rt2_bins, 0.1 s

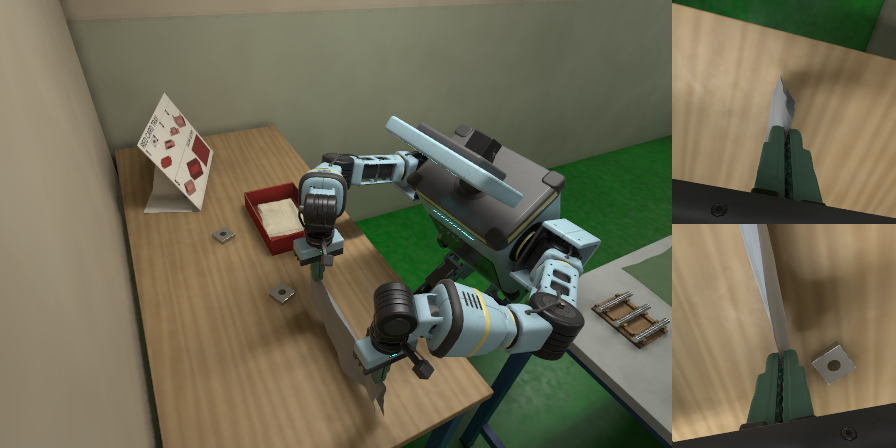R 608 -52 949, 0 0 -100, 99 -12 0, 2. L 645 246 950, 0 0 -100, 99 -11 0, 3. Base. Camera 993 531 1688, -46 -62 -63, -83 55 6

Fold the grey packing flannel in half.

0 125 125 127 128 128 128 250 125 126 127 128 128 128 249 128 128 128
